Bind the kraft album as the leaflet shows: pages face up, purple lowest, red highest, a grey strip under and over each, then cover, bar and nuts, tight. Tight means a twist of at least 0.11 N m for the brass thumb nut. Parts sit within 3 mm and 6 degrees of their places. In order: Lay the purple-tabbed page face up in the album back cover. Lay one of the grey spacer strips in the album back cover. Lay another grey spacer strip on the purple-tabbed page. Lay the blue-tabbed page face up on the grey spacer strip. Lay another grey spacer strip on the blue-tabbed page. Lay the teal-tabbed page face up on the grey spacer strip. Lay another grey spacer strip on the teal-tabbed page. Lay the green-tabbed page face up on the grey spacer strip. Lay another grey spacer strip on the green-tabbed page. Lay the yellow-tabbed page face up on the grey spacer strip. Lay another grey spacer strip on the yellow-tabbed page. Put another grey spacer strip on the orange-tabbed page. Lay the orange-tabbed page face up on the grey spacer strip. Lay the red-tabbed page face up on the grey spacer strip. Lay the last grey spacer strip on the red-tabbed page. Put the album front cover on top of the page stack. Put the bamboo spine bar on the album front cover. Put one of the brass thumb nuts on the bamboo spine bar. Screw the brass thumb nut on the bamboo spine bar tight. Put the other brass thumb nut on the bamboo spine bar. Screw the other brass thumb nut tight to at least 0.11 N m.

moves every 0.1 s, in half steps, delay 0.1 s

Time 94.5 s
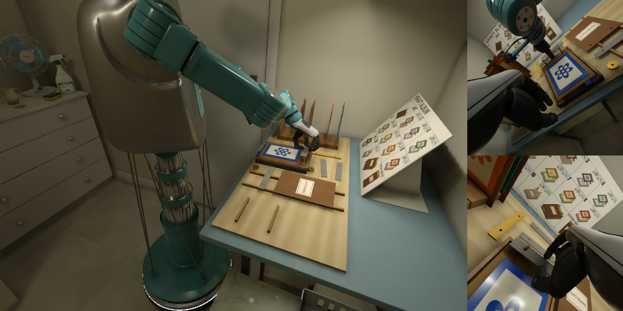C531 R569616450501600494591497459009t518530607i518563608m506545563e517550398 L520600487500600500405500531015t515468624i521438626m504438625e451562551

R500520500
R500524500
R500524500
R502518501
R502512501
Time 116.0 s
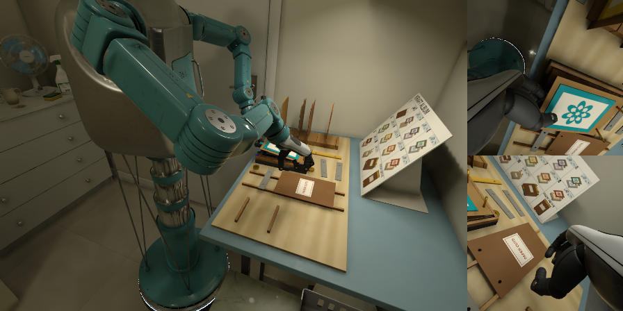C531 R544605399500600500599500489013t517527607i517567608m506544574e486543337 L532613467561537430532408478015t515468624i521438626m504438625e504523544

L487500503515502514500e516482486
L483500507512502511500e508488493
L477500510507500508500e496496507
L471498512e482506522
L462486517e464512540
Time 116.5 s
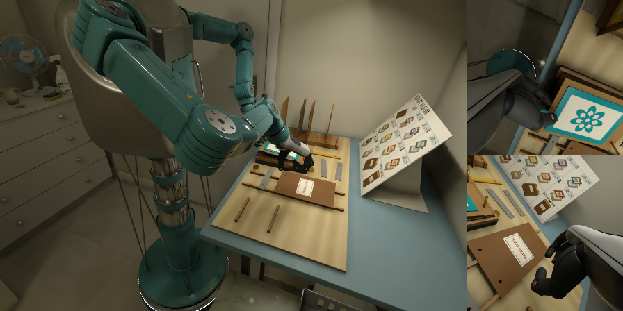C531 R544605399500600500599500489013t517527607i517567608m506544574e486543337 L527613469556548433539413470015t515468624i521438626m504438625e505521544

L453464521e448506554
L463454515495486506500e446506553
L488458501486464515500
L513472489477446522500
L524482483473436527500
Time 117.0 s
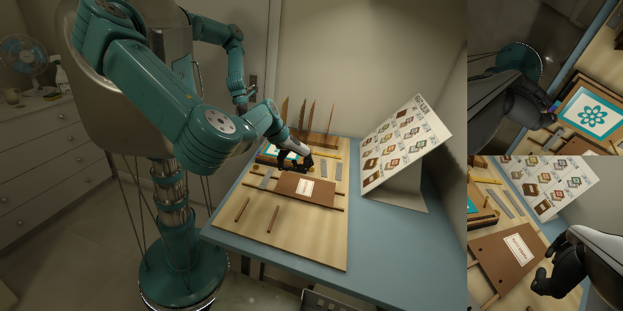C531 R544605399500600500599500489013t517527607i517567608m506544574e486543337 L521605472563549440549415483015t515468624i521438626m504438625e496522553

L524490483472432528500
L519492485472432528500
L514492487472432528500
L511490488470432527500
L507490490469432529500
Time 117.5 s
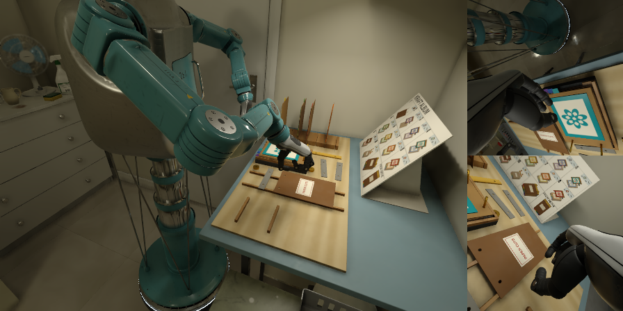C531 R544605399500600500599500489013t517527607i517567608m506544574e486543337 L527602469578557475562435544015t515468624i521438626m504438625e494528553

L506490492471432530500
L504492493471430530500
L503492495472430528500
L502492496472430528500
L501492498471432530500
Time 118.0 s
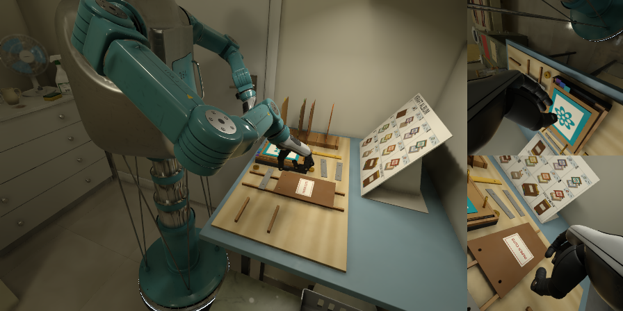C531 R544605399500600500599500489013t517527607i517567608m506544574e486543337 L528600469567574505532466588015t515468624i521438626m504438625e490534553

L500494500471432530500
L500496500472430528500
L500496500472430528500
L502496501470430527500
L504498502471430530500e487514498
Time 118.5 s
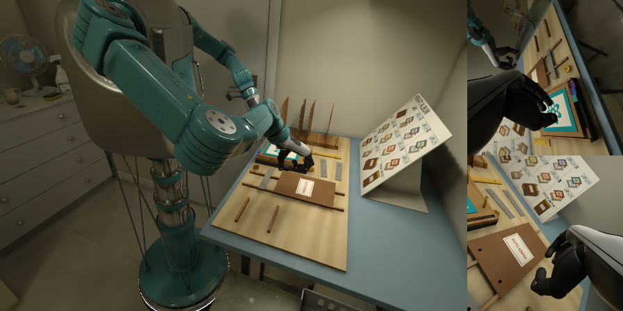C531 R544605399500600500599500489013t517527607i517567608m506544574e486543337 L527600469540590516483490598015t515468624i521438626m504438625e487539553

L506498501471430530500
L509498500472432528500
L509500500473434527500
L509506500476444524500
L507516499482456518500
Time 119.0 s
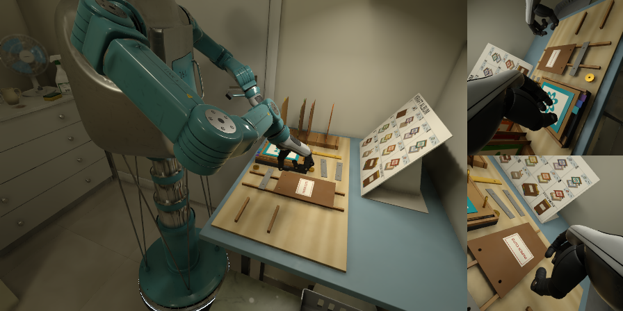C531 R544605399500600500599500489013t517527607i517567608m506544574e486543337 L527600469505600505427501569015t515468624i521438626m504438625e483544552

L506522501490472511500
L502524501495488504500
L500518500
hold
hold
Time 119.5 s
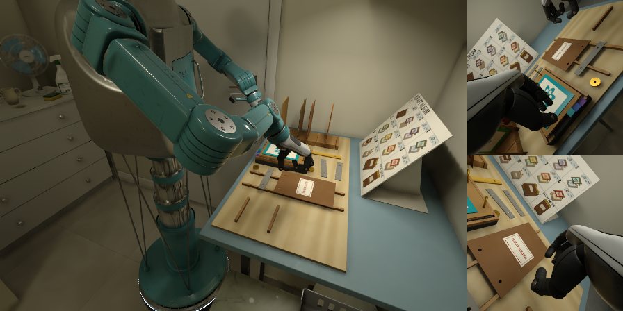C531 R544605399500600500599500489013t517527607i517567608m506544574e486543337 L528605469500600500419500559015t515468624i521438626m504438625e481547551

hold
B500501504
B501504515
B501508530
B502512545
B502515557
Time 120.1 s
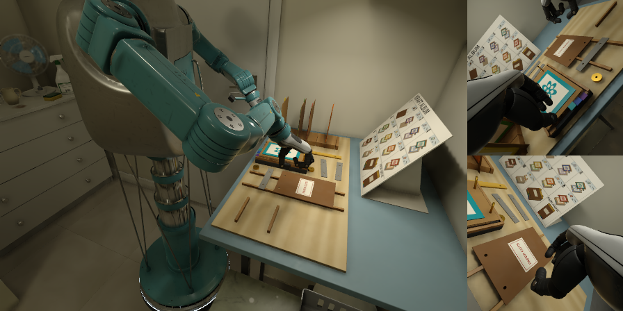C531 R546605405500600500600500494013t517527607i517567608m506544574e491543341 L527605474500600500417500555015t515468624i521438626m504438625e477547554

B502517565
B502517569
B502517569
B502516564
B501515555
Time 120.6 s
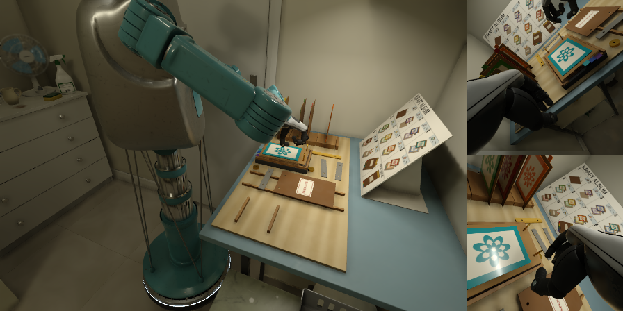C531 R552605443500600500598500518013t517527607i517567608m506544574e514543367 L517605505500600500406500534015t515468624i521438626m504438625e449547571

B501512544
B501507530
B501503514
hold
hold
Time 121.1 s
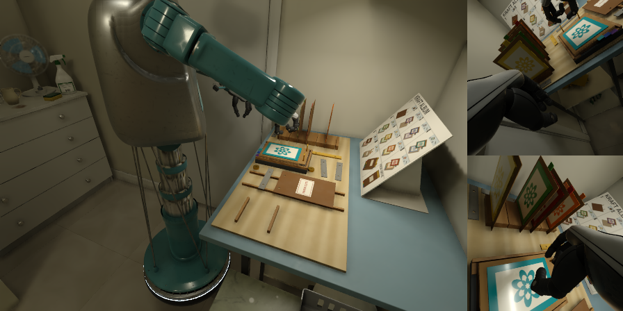C531 R551605466500600500595500532013t517527607i517567608m506544574e525543385 L507605523500600500402500520015t515468624i521438626m504438625e430547577

hold
hold
hold
R496502494500504500500 L507494499
R492504485500508500500 L513486500
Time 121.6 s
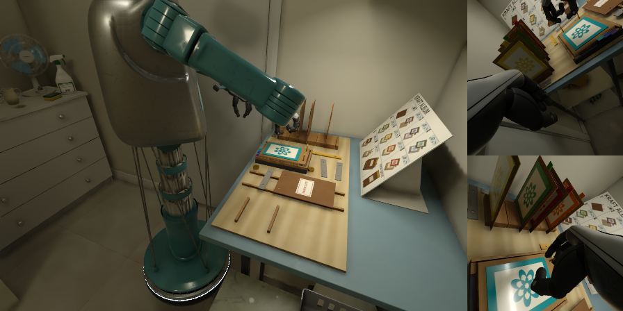C531 R551605466500600500595500532013t517527607i517567608m506544574e525543385 L507605522500600500402500520015t515468624i521438626m504438625e431547577

R485510472500514500500 L527474500
R476514459500520500500 L538460500
R468520441500526500500 L554446501
R461522428500532500500 L567434501
R457526422500538500500 L576424501
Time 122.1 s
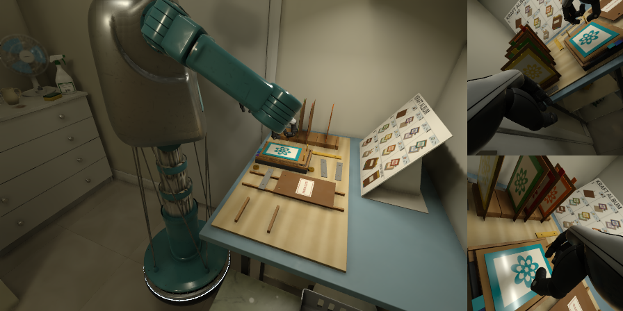C531 R546608455500600500599500515013t517527607i517567608m506544574e520547377 L517595522500600500402500520015t515468624i521438626m504438625e441545576

R456526419499540502500e471514460 L579422500
R455528416499540502500e471510460 L582422497
R455526416500540500500 L584426494504502497500
R454526418498538499500 L588438487511506497500
R458526424497536501500 L592452478516508495500
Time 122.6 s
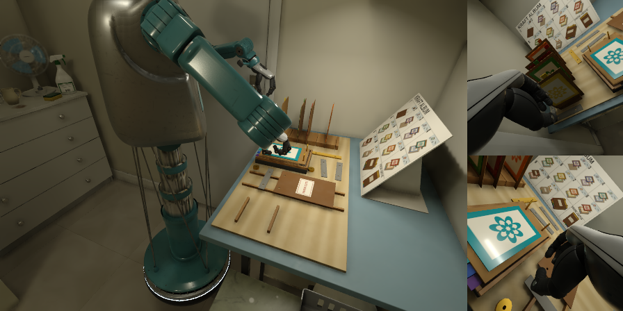C531 R535614436500600501599500483013t517527607i517567608m506544574e513550368 L536577522500600501402500521015t515468624i521438626m504438625e457540572

R465524437499530502500 L592470469522510491500
R474522451500524500500 L591486463526514489500
R485522472500514500500 L589496458529516488500
R494522490 L587500457531516487500
L582506459530514486500
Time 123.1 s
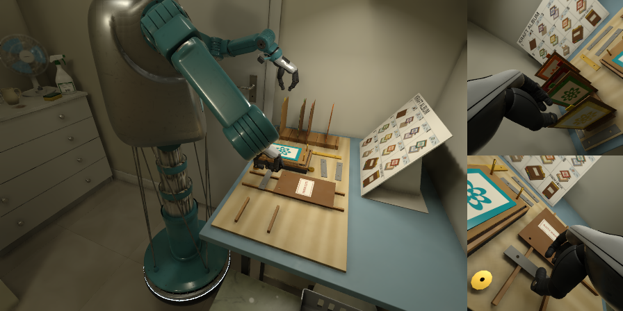C531 R527620421500600500592500460013t517527607i517567608m506544574e506552361 L560570514508598520405501531015t515468624i521438626m504438625e478535557

L575514464526514489500e547480434
R500500500 L551530475518510491500
L530542486510506494500
L510542494505502496500
L503530499
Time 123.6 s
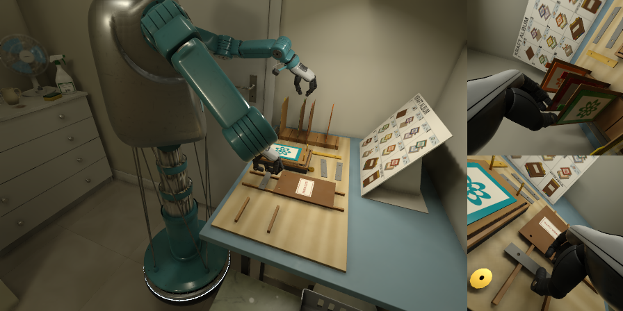C531 R527622421500600500591500460013t517527607i517567608m506544574e505553361 L577575507518591537409501540015t515468624i521438626m504438625e488532542

hold
hold
hold
hold
R500508500e504500505 L500510500
R499516502e503502508 L499520502
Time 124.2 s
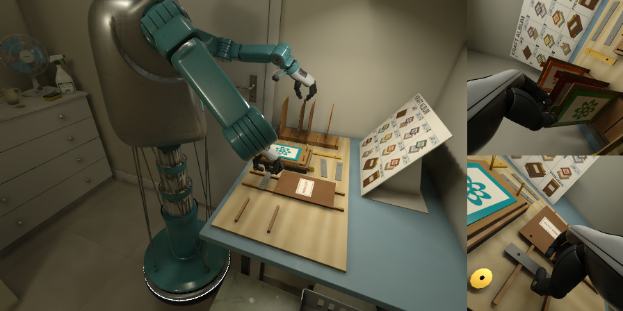C531 R527622421500600500592500460013t517527607i517567608m506544574e505553361 L577578507519591538409502541015t515468624i521438626m504438625e487534542

R499522502 L499528502
R500522500 L500528500500502500500
R500522500 L500526500
R500518500 L502522501
R500514500 L500516500
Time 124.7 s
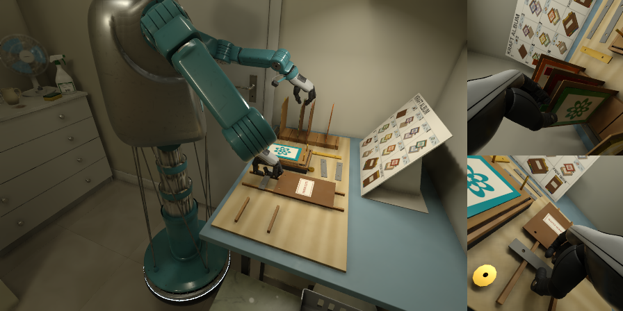C531 R527627421500600500591500460013t517527607i517567608m506544574e505554363 L577585507519591538409502541015t515468624i521438626m504438625e486537540

R500508500 L500510500
R500504500 L500504500
hold
hold
hold
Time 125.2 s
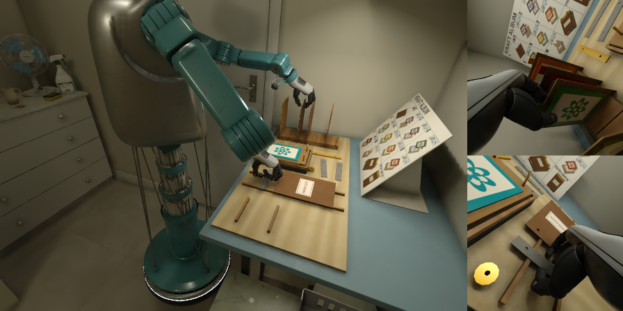C531 R527629421500600500592500460013t517527607i517567608m506544574e505555363 L577587507519591538409502541015t515468624i521438626m504438625e486538540

Rt500505500i500495500 L503500499t500495500i500506500m501505500
L505500498
Ri500495500 Lt500495500i500507500m500505500
Rt500499500i500499500 L503498499t500495500i500507500m500505500
Rt500500499i500498499m500500499 Lt500495500i500506499m500505500
Rt501503498i501496498m500500497 Lt500500499i500503499m500505500
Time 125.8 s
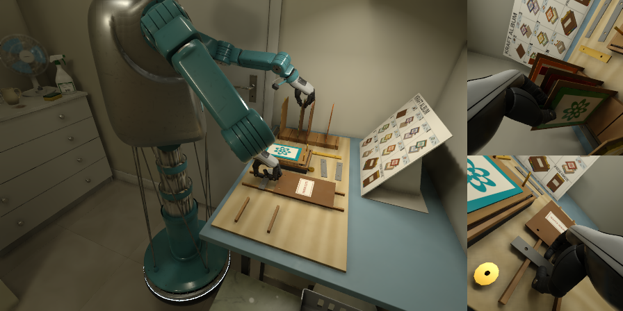C531 R527629421500600500592500460008t517530607i518563608m506544574e505555363 L578587507519591538409502541002t515463625i521446627m504446626e487537539

Lt502484494i499512495m500504497
Rt501504498i501495498m500500497 Lt504469485i498521490m501508495
R500496500t500504498m500500497 L500494500t506459476i497528484m501512492
R500490500m500500497 L500488500t506461477
R500482500m500500497 L500482500
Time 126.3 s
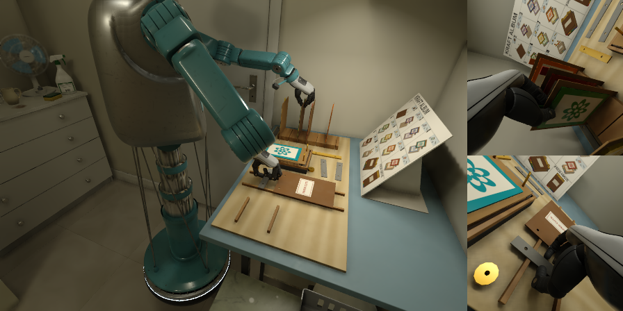C531 R527628421500600500592500460008t518530607i518563608m506544569e505554363 L578586507519591538409502541000t516460624i521448626m505447625e487537539

R500476500 L500480500
R500474500m500500497 L500482500
R500476500 L500486500
R500482500m500500497
R500488500
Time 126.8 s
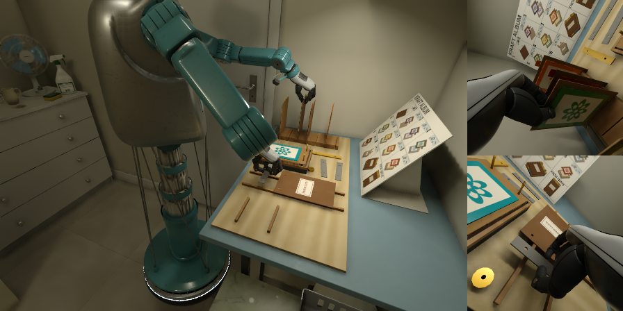C531 R527622421500600500592500460008t518530607i518563608m506544565e505553361 L578582507519591538409502541000t516460624i521448626m505447625e487535540

R500494500
Rm500501499
hold
hold
R500492500
R500482500
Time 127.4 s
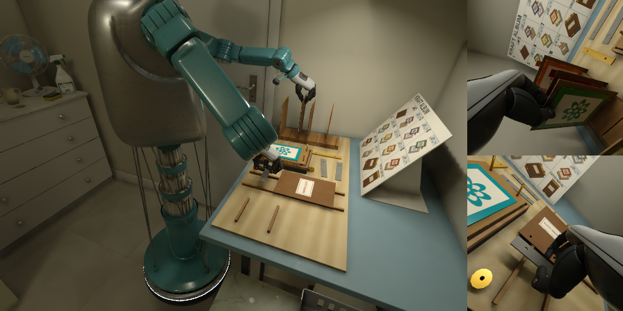C531 R527621421500600500592500460009t518530607i518563608m506545563e505552361 L578582507519591538409502541000t516460624i521448626m505447625e487535540

R500466500e513486497
R504450502
R515436510
R531432523
R556448540
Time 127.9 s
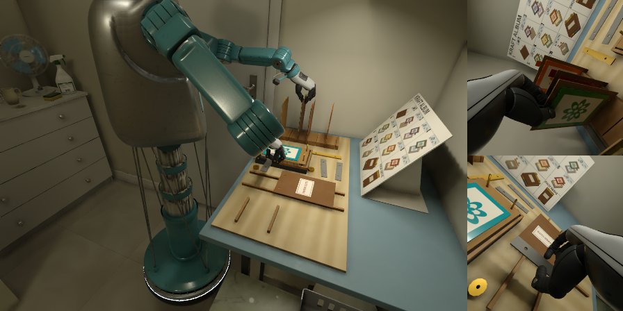C531 R530607423500600501591500460008t518530607i518563608m506545563e510548361 L578582507519591538409502541000t516460624i521448626m505447625e487536540

R578470554
R588488561502500501500e539496556
R589496564e539494560
R590498562e535494563
R590500562502498501500
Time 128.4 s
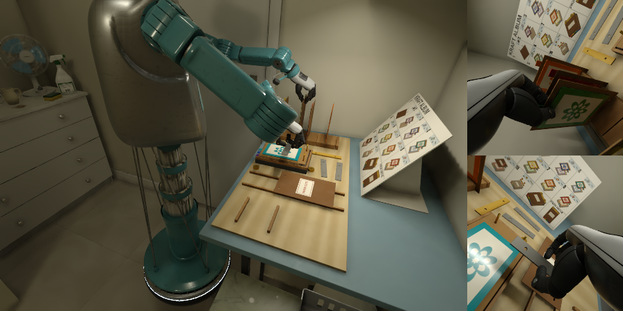C531 R549604437499600501591501460008t518530607i518563608m506545563e517547372 L578582507519591538409502541000t516460624i521448626m505447625e487536540

R586502560
R578506554503500499500
R554520539
R529534522
R512536508501498498500
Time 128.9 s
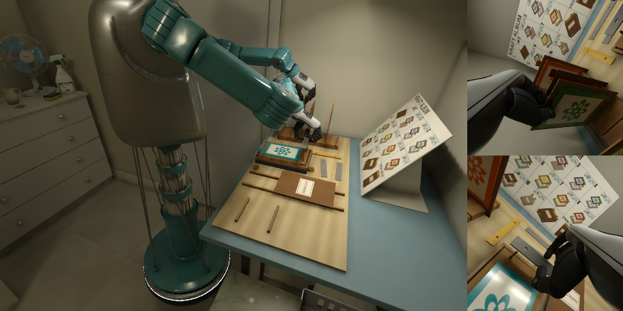C531 R568606450498600502592502460008t518530607i518563608m506545563e523547389 L578582507519591538409502541000t516460624i521448626m505447625e487536540

R504526502
hold
R500504500
hold
hold
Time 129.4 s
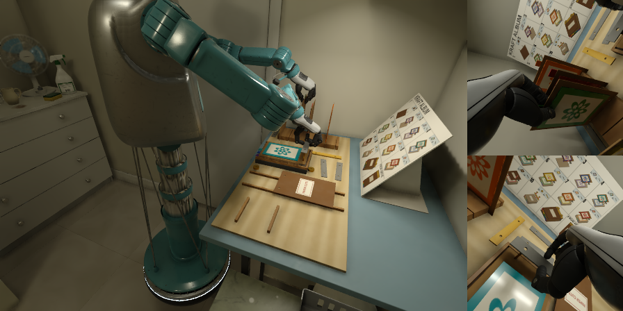C531 R569611450499600502592502461008t518530607i518563608m506545563e522549391 L578582507519591538409502541000t516460624i521448626m505447625e487536540

hold
R499504497500502496500
R499508497501502494500
R499508497500500496500
R501506498
R500506500
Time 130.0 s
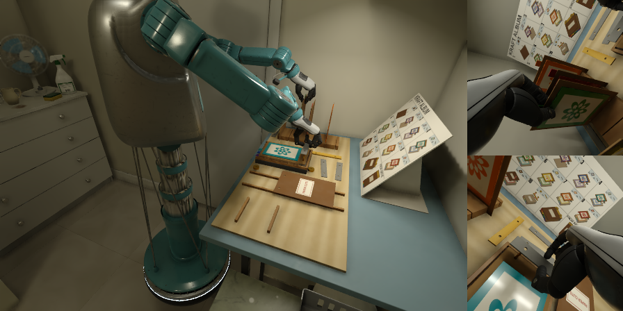C531 R569612450502600503592499460008t518530607i518563608m506545563e522550390 L578582507519591538409502541000t516460624i521448626m505447625e487536540

R499506502
R498506499
R500506500
Re504496502
R500504500
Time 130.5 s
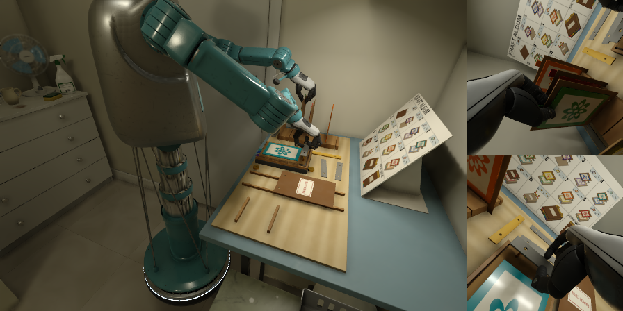C531 R569614450502600503592499460008t518530607i518563608m506545563e521550391 L578582507519591538409502541000t516460624i521448626m505447625e487536540

R501506498
R500510500
hold
hold
R500500500
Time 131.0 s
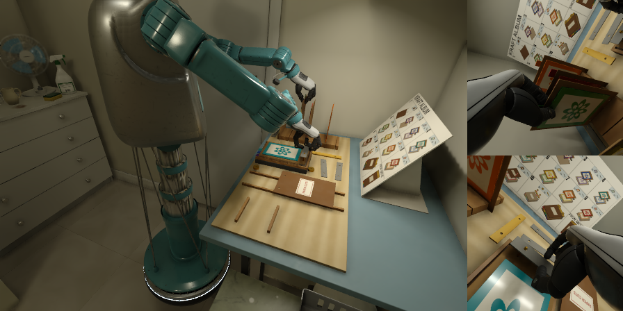C531 R569615450502600502592499460008t518530607i518563608m506545563e521550391 L578582507519591538409502541000t516460624i521448626m505447625e487536540

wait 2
R500502500
R500504500
R500508500
R500512500
R500518500
R500520500
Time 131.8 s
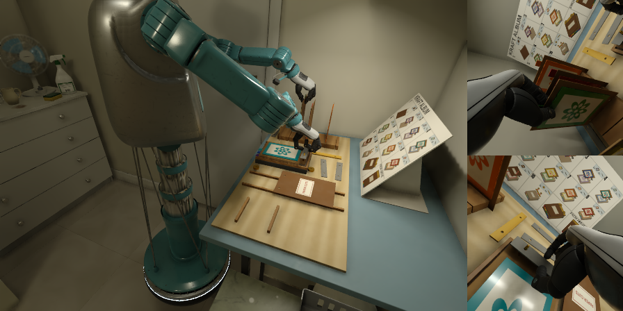C531 R569618450502600502592499460008t518530607i518563608m506545563e521551392 L578582507519591538409502541000t516460624i521448626m505447625e487536540

R500518500
R500516500
R500512500
hold
R499502502
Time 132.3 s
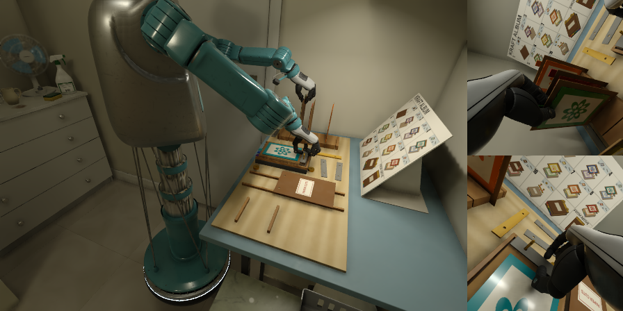C531 R569621450502600502592499460008t518530607i518563608m506545563e520553393 L578582507519591538409502541000t516460624i521448626m505447625e487536540

hold
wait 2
Rt499502499i500497499
Rt501500500i500499500
Rt500499500i500501500
Rt500498500i500502500
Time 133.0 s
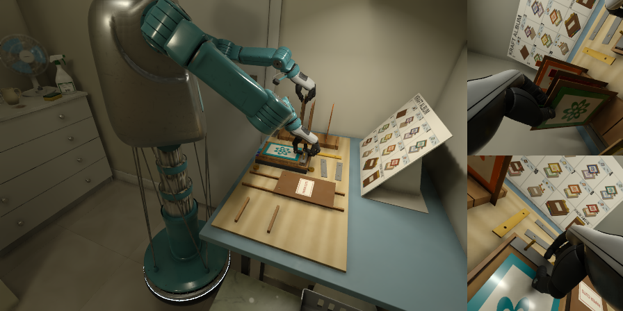C531 R569621450502600502592499460009t518530607i518563608m506545563e520553393 L578582507519591538409502541000t516460624i521448626m505447625e487536540

Rt500497500i500503500
Rt500498500i500503500m500499505
Rm500500506
Rt499500500m500500506
Rm500500506
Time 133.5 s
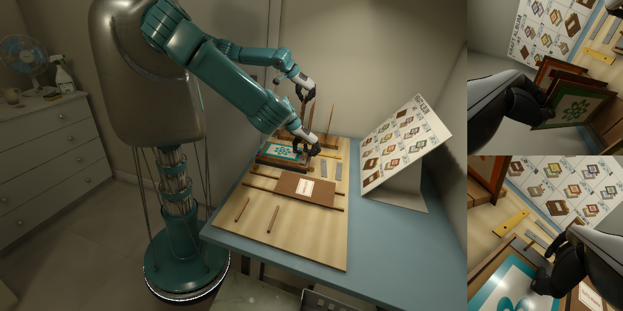C531 R569621450502600502592499460013t518527607i518566608m506544568e520553393 L578582507519591538409502541000t516460624i521448626m505447625e487536540

Rm500499505
R500496500 L497498496
R500488500m500500502 L495496488
R500474500 L488492476
R498458499 L481486459
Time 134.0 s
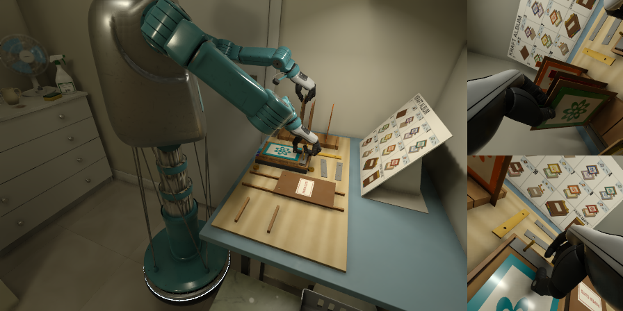C531 R569620450502600503592499460013t517527607i518567608m506543574e520552393 L578582506519591538409502541000t516460624i521448626m505447625e487536540

R497450487500494500500e513476471 L474476442
R496452469497480501500 L469464425
R493462449497466501500 L464454416e517484471
R489472438499456502500 L461448410
R488478431499452502500 L458446411504504500500
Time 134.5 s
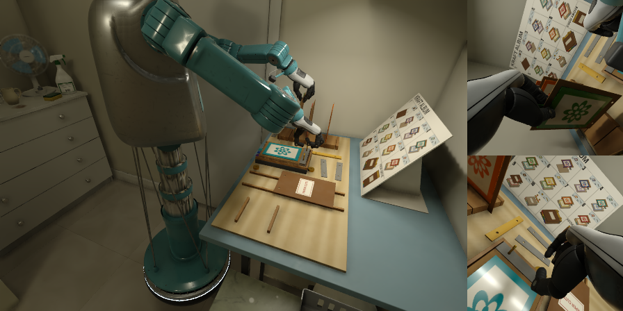C531 R568609444502600502596499472013t517527607i518567608m506544574e522546381 L571574490519591538409502541000t516460624i521448626m505447625e489535535

R486480430497452501500 L455450412508510497500e520468461
R487480433497452501500 L453464420517522493500e522448475
R487480437499454502500 L451480434528536490500e519444489
R490484445499462502500 L450494449538546488500e512466495
R492492455499470502500 L453500460541550485500e504488497
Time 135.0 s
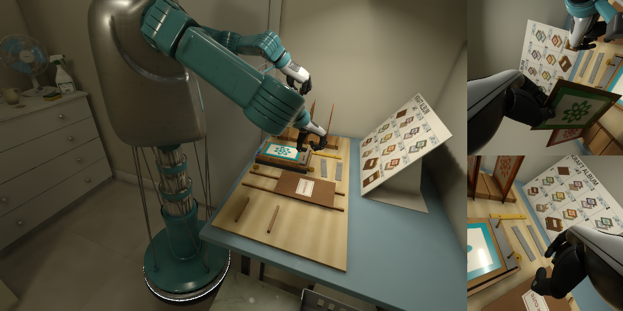C531 R565603425501600500598499519013t517527607i518567608m506544574e514532354 L558563468533582546419500559000t516460624i521448626m505447625e495524528

R495502470499478502500 L457504466542554483500e500500500
R498510486 L460510473542556483500e495510509
R500514496 L464516482544556484500e495508513
L468522488545556483500e497494519
L470526493545556483500e501482521
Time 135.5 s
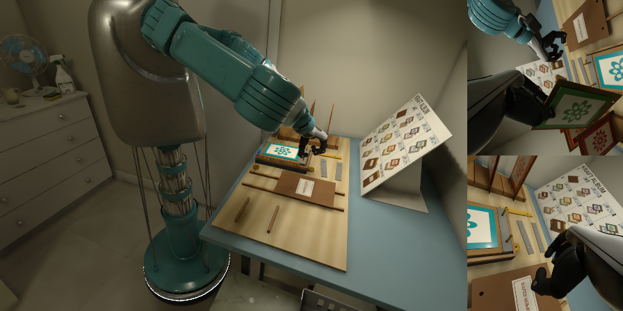C531 R564604420500600500595500531013t517527607i518567608m506544574e512530350 L549564461565558549450483585000t516460624i521448626m505447625e494525529

L471530496545556483500e500478522
L471532499545556483500e500478522
L473534500543556482500e500476518
L476538503542554483500e499478520
L478538507544554484500e493498528
